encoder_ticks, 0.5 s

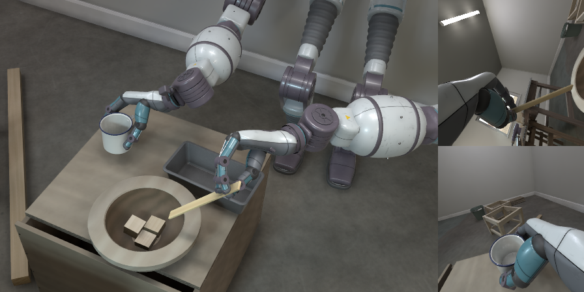R joints 20 14 6 111 -39 -80 138, 534 -527 446, 62 -34 -71, -48 -88 0, 74, tips 21 11 153, 30 105 155, 6 106 155. L joints 65 21 -58 102 -47 -23 34, 779 -150 648, 91 -15 -38, -12 79 -61, 0, tips 22 -47 153, 30 -67 154, 5 -66 154. Torso joints 241. Camera 1464 14 1483, -68 -18 -71, -31 95 5
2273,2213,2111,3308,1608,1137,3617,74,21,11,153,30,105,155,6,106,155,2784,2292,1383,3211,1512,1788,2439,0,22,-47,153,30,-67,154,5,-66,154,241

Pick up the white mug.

2258,2218,2133,3331,1679,1170,3492,59,23,40,150,29,86,153,6,96,153,2784,2292,1383,3211,1513,1787,2439,0,23,-68,145,29,-55,149,6,-58,149,241
